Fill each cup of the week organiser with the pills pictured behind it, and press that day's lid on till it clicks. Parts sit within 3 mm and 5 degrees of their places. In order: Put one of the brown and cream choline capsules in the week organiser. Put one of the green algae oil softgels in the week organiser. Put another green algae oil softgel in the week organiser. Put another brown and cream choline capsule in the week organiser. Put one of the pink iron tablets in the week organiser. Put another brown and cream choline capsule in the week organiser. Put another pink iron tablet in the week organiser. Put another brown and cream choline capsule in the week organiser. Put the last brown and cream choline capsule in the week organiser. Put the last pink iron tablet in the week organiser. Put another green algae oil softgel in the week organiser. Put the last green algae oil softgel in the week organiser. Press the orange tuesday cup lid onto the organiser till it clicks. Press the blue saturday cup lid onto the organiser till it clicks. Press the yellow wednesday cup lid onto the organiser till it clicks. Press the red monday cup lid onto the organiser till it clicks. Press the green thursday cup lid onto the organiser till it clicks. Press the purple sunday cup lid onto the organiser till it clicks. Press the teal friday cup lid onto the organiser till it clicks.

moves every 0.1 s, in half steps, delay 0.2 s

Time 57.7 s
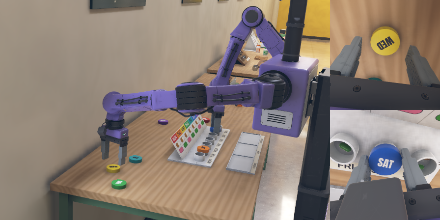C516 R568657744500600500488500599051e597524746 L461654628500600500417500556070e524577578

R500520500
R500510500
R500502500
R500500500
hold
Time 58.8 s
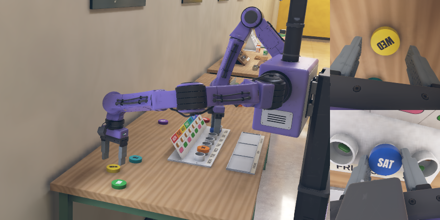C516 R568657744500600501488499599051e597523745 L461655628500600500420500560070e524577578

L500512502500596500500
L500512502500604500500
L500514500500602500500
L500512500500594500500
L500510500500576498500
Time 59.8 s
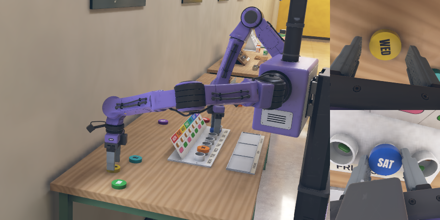C516 R568657744500600501488499599051e597523745 L461660628500600500515500599070e523577580

R500498500498500500505
hold
R500500500
L500496500
R500490500 L500478500500498500500
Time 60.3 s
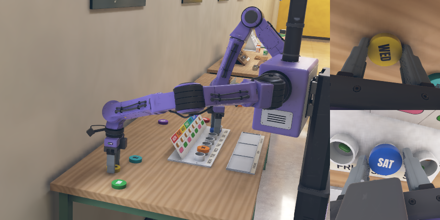C516 R568657744500600500488500599056e597523746 L461663629500600500516500599051e523578581

R500480502500502500500 L500450500500494500500
R499470515500506500500 L505414503500484500500
R498470531500508500515 L516386511500476500500e513462473
R496476552500510500500 L547386532500468500500
R494484564500512500500 L580404558500464498500
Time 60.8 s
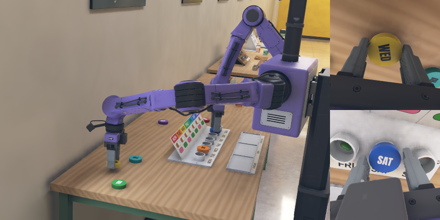C516 R567654745500600500490500600056e601521748 L461653629500600500510500599051e524573578

R493492571500512500500 L609436579500462498500
R492498573500512500500 L623460591500464498500
R491502571500512500500 L630476593500464498500
R491502571502512500500 L634482596500464498500
R491502571502512500500 L634484596500462500500
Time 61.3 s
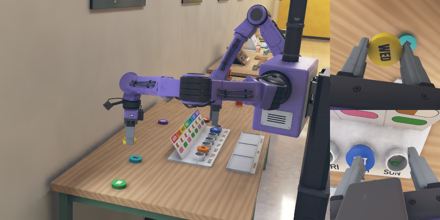C516 R566651759500600499498501600071e606523756 L480637642500600500485500599051e526568574

R493502573502512500500 L634484596500462500500
R492502573500512500500 L636484596502462498500
R493500573500512500500 L635484598502462498500
R491502571500512500500 L635484598502462498500
R491502571500512500500 L635484598500464498500e473506593
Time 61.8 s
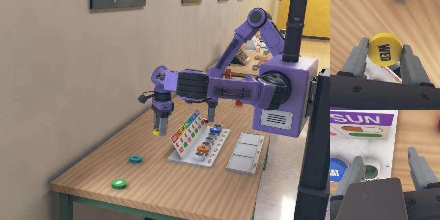C516 R564651774500600500507500600071e609527764 L508633662499600500458500591051e523566582

R491502571500512500500 L634484597500464498500
R491502571502512500500e512526532 L634486597502464498500
R493502571502512502500e512528530 L634494597502462500500
R493504571500512502500e509528527 L630508593502462500500
R492504567500512500500e503528524 L606542574500464500500
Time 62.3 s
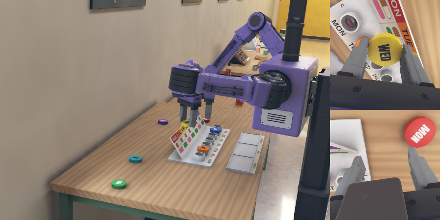C516 R562652789501600500516500599071e611532771 L535630683500600500435500576051e518568604

R493508558500510500500 L573574551502468498500
R494512542502508500500 L537586525502476498500
R494514523502506500500 L514576510502482498500
R498510509 L504546501502490500500
L502522500
